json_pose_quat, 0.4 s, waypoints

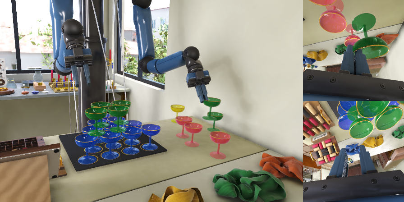R 461 -258 923, 57 -4 -82, 22 97 10, 28. L 600 218 844, 58 -13 -81, 46 87 19, 7. Base. Camera 1281 -541 1070, -79 56 -24, 57 82 4
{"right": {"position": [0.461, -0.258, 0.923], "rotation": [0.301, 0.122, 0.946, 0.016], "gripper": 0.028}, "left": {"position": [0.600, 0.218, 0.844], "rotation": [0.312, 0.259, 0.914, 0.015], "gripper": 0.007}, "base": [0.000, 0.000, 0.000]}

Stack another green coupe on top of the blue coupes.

{"right": {"position": [0.492, -0.304, 0.964], "rotation": [0.288, 0.085, 0.954, -0.012]}, "left": {"position": [0.493, 0.113, 0.862], "rotation": [0.313, 0.388, 0.866, -0.028], "gripper": 0.000}}
